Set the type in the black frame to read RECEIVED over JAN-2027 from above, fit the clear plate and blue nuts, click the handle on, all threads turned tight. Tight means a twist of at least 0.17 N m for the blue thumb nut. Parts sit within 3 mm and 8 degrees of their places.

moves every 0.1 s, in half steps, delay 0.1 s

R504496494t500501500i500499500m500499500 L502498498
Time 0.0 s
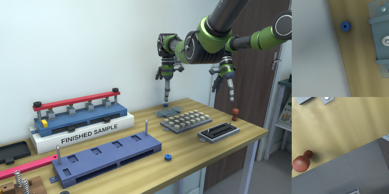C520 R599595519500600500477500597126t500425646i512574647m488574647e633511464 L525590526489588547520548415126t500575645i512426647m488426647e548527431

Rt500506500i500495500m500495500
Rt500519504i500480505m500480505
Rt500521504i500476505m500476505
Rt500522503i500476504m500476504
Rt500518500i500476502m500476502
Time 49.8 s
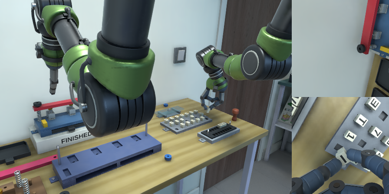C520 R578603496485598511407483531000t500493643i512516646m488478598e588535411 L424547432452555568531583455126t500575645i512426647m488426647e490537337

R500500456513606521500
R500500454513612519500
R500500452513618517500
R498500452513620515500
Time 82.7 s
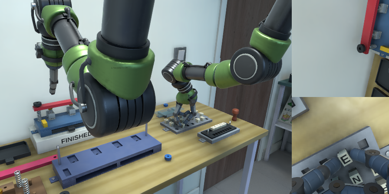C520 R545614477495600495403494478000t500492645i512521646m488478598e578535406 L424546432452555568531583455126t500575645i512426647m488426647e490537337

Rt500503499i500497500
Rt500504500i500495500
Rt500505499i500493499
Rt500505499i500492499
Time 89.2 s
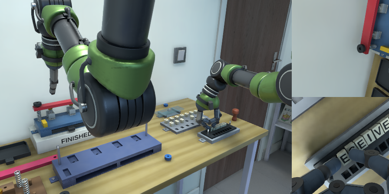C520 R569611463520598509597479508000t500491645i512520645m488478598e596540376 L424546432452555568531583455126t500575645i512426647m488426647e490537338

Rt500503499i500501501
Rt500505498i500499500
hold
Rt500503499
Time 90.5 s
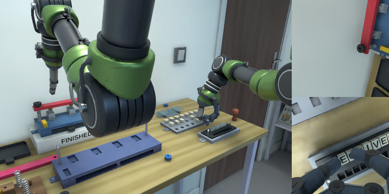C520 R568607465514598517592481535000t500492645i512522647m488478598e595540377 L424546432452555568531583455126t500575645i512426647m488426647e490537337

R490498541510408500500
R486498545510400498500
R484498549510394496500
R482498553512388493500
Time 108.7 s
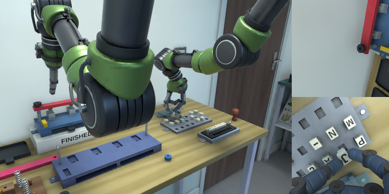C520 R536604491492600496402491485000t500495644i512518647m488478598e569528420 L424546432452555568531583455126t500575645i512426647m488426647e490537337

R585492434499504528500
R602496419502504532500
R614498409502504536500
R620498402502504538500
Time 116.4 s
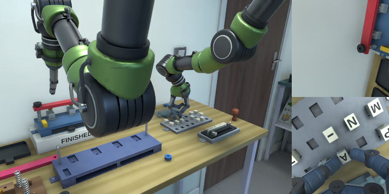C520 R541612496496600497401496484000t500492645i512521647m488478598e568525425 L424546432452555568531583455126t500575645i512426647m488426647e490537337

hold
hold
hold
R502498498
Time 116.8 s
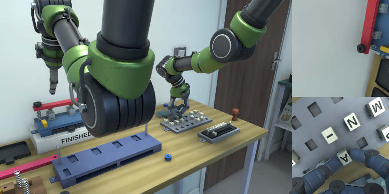C520 R541613496496600497401496484000t500492645i512521647m488478598e568525426 L424546432452555568531583455126t500575645i512426647m488426647e490537337

hold
hold
hold
Rt500502499i500495499
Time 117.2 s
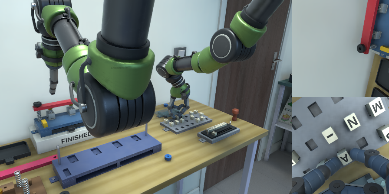C520 R541613496496600497401496484000t500492645i512521647m488478598e568525426 L424546432452555568531583455126t500575645i512426647m488426647e490537337

hold
Rt500501499
Rt500502499i500495499
Ri500493500
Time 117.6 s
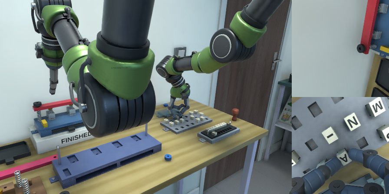C520 R541613496496600497401496484000t500493644i512519647m488478598e568525426 L424546432452555568531583455126t500575645i512426647m488426647e490537337

Rt500503498i500491499
Rt500504498i500490498
Rt500505498i500490497
Rt500506498i500490496
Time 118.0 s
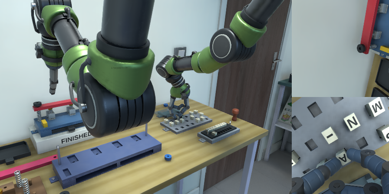C520 R541613496496600497401496484000t500493644i512516648m488478598e568525426 L424546432452555568531583455126t500575645i512426647m488426647e490537337

hold
hold
hold
hold
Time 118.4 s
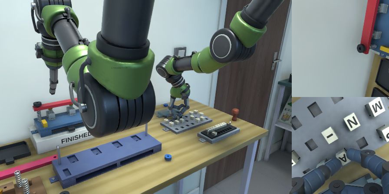C520 R541613496496600497401496484000t500493644i512516647m488478598e568525426 L424546432452555568531583455126t500575645i512426647m488426647e490537337

hold
R502498496
hold
hold
R502498498
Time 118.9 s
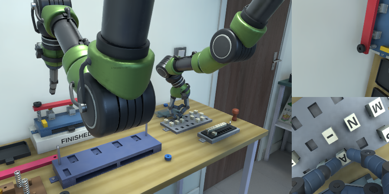C520 R541613496496600497401496484000t500493644i512516647m488478598e568525425 L424546432452555568531583455126t500575645i512426647m488426647e490537337

hold
hold
R502472498
R502448496
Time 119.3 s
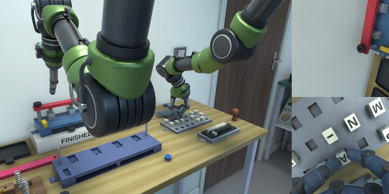C520 R541613496496600497401496484000t500493644i512516647m488478598e568525425 L424546432452555568531583455126t500575645i512426647m488426647e490537337

R508436492500500502500
R515444485500502506500
R535462468501502512500
R554478449501504520500
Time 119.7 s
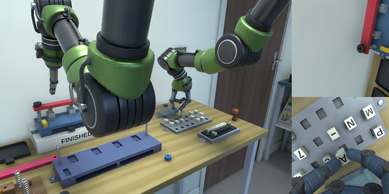C520 R543604495494600498401494484000t500493644i512516647m488478598e571528421 L424546432452555568531583455126t500575645i512426647m488426647e490537337

R577490428501504526500
R592496412503504530500t500501499i500500499
R603500401504504532500t500502499
R609500395504504534500t500503499i500500498
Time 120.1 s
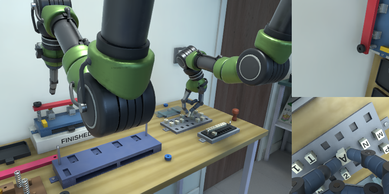C520 R555602484480598499403480487000t500493644i512517647m488478598e583536406 L424547432452555568531583455126t500575645i512426647m488426647e490537337

R607498397504506534500t500504499i500498498
R601500401504506532500t500504499i500495498
R588506416503504528500i500493498
R571512431503504524500
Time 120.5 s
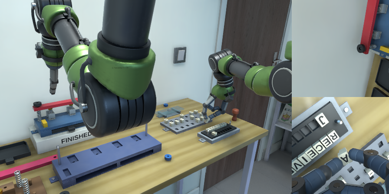C520 R572603467462592502408462489000t500495644i512519646m488478598e594540382 L424546432452555568531584455126t500575645i512426647m488426647e490537337

R548520452503502518500
R529524471503502512500
R513520485
hold
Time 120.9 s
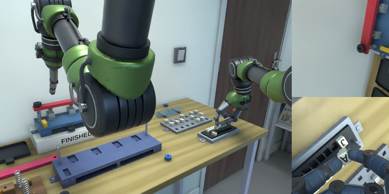C520 R579606460452588504413453489000t500494644i512518646m488478598e595539370 L424546432452555568531583455126t500575645i512426647m488426647e490537338

hold
hold
hold
R502504500506496492500
R502510500511492487500
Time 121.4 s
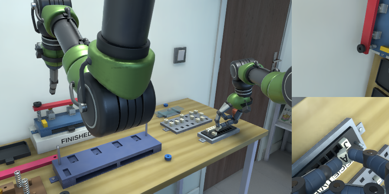C520 R580607459452588504413453489000t500494644i512518646m488478598e595539369 L424546432452555568531583455126t500575645i512426647m488426647e490537338

R500514500511492487500
R500514500
R502510498
R504508498
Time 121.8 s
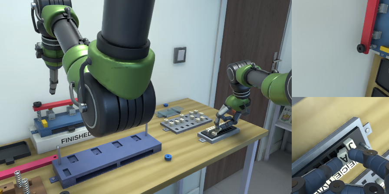C520 R580609460457590507410459484000t500494644i512518646m488478598e596539368 L424546432452555568531583455126t500575645i512426647m488426647e490537338

hold
R504502498500500498500
R502500498499500488500
R498500498497500478500
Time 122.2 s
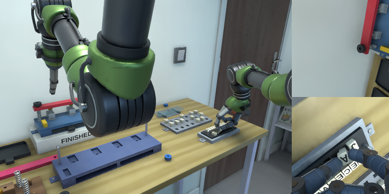C520 R580610459458591507410460484000t500494644i512518646m488478598e596539368 L424546432452555568531583455126t500575645i512426647m488426647e490537338

R492498498494500466500
R488498501492500458500
R484498503492500452500t500500499i500497501
R482500503492500452500i500496501
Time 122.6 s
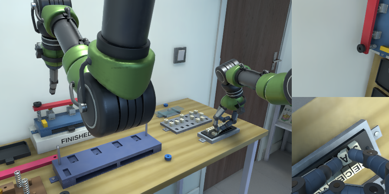C520 R579610459476597504404477485000t500494644i512518646m488478598e597540371 L424546432452555568531583455126t500575645i512426647m488426647e490537338

R486500503494500464500t500499499i500494501
Rt500500499i500492499
Rt500501500i500492498
Rt500502500i500493497
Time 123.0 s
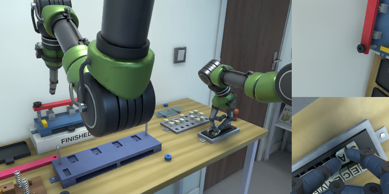C520 R578610460495600501401495485000t500492644i512515648m488478598e596540378 L424547432452555568531583455126t500575645i512426647m488426647e490537338

hold
hold
R502498500i500502499
R500496498t500503500i500503499
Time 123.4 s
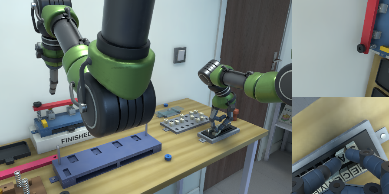C520 R578610460495600500401495485000t500493644i512515647m488478598e596540378 L424546432452555568531583455126t500575645i512426647m488426647e490537337

R500492498t500504499i500504498
R500488498t500504499
R502484498t500501500i500500499
R502484498t500499500i500499501
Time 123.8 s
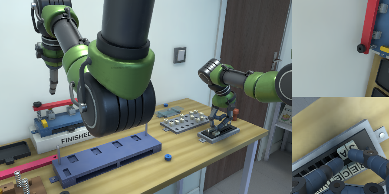C520 R578609460495600501401495485000t500496644i512519645m488479598e596540378 L424546432452555568531583455126t500575645i512426647m488426647e490537338

Rt500498500i500498501
hold
Rt500499500
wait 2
Rt500498501i500504500
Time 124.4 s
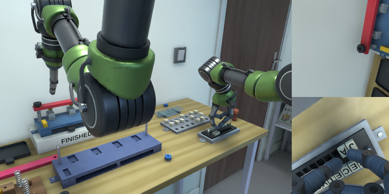C520 R578607460495600500401495485000t500494644i512517646m488478598e596540378 L424546432452555568531583455126t500575645i512426647m488426647e490537338

hold
hold
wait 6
R502492498
R500486498
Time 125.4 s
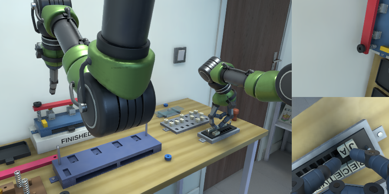C520 R578607460495600500401495485000t500492645i512521646m488478598e596540378 L424546432452555568531583455126t500575645i512426647m488426647e490537338

R494484502
R484488509
R461492524498500500500
R438494541
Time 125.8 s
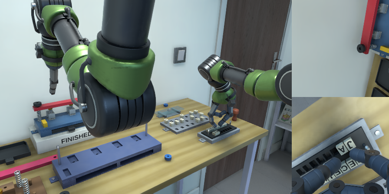C520 R577605460495600501401495485000t500492645i512521646m488478598e596540378 L424546432452555568531583455126t500575645i512426647m488426647e490537338

R413498558496500500500
R395498569
R385498574496498502500
R383498574496498502500
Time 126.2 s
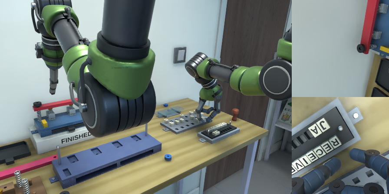C520 R564605469495600499401495485000t500492645i512521646m488478598e590540391 L424546432452555568531583455126t500575645i512426647m488426647e490537338

R391506569
R407514560498500502500
R432524543
R457526526498500500500
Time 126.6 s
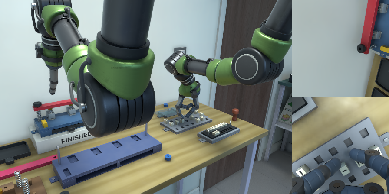C520 R546606481495600497401494484000t500492645i512521646m488478598e578535408 L424547432452555568531583455126t500575645i512426647m488426647e490537337

R478520511
R492510504
hold
hold
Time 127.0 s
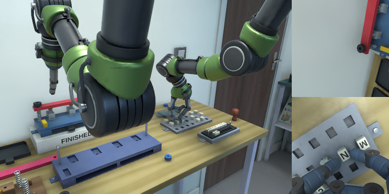C520 R540610484495600496401494485000t500492645i512521646m488478598e573532414 L424547432452555568531583455126t500575645i512426647m488426647e490537337

hold
hold
R500502498
R500508498
R500512498
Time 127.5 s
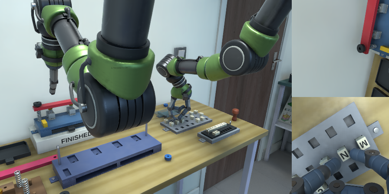C520 R540610484495600496401494485000t500492645i512521646m488478598e572532414 L424546432452555568531583455126t500575645i512426647m488426647e490537337

R502512498
R502510498
R502508498
hold
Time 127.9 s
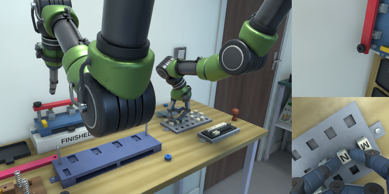C520 R540612484495600496401494484000t500492645i512521646m488478598e572531415 L424546432452555568531583455126t500575645i512426647m488426647e490537337

hold
hold
hold
Rt500503499i500497501
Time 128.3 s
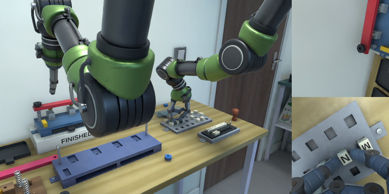C520 R540613484495600496401494485000t500492645i512521646m488478598e572531415 L424546432452555568531583455126t500575645i512426647m488426647e490537337

hold
hold
Rt500503498i500497499
Rt500504497i500495498
